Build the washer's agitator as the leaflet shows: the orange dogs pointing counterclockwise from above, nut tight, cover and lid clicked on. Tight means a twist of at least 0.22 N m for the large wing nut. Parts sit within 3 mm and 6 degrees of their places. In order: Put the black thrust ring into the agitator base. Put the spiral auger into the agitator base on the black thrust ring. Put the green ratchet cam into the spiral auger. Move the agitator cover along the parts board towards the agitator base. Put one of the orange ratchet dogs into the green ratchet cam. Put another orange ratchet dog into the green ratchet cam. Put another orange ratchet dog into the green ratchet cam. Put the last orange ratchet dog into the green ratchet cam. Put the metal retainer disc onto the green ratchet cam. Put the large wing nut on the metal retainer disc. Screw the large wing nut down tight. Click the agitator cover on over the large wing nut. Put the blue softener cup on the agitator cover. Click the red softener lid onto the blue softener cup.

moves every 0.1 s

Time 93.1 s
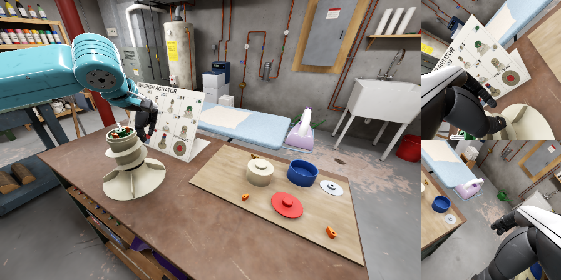C532 R610505270500600500531500595096t515488623i521606624m504606625e626515211 L457558351482598503483500402010t515471625i515435625m506456572e391521296 E518532

L559529489500484499500m500500502e553481533
L559528488500484499500e561483531
L559526488500483499500e566488528
L560526489500483499500m500501501e572494524
L560525489500483499500
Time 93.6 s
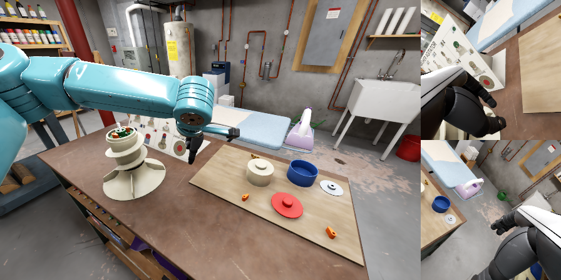C532 R610505270500600500531500595096t515488623i521606624m504606625e626515211 L489573345483598497513499401010t515471625i515435625m506456574e424514312 E518532

L560523488501483500500
L561523488501483500500
L561524488501484499500
L557526488500485499500e570521492
L551529489500486500500
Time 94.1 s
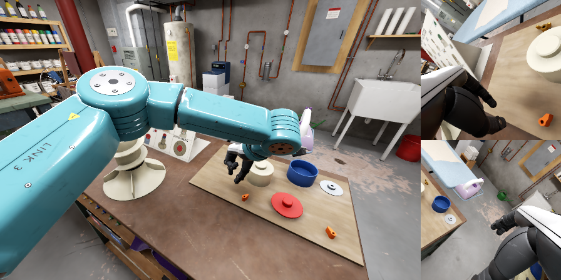C532 R610505270500600500531500595096t515488623i521606624m504606625e626515211 L517585339484598493540500408010t515471625i515435625m506457574e464522314 E518532

L539530492501490500500e547530489
L523527496501494499500e525532496
L509519499e510522500
L502509500e502510501
hold
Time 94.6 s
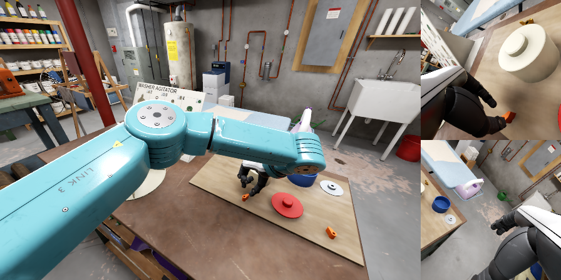C532 R610505270500600500531500595096t515488623i521606624m504606625e626515211 L529596337485599492549500413010t515471625i515435625m506457574e477534312 E518532

L500500500500500500500
hold
hold
L500507500e499509502
L499515500e498517503
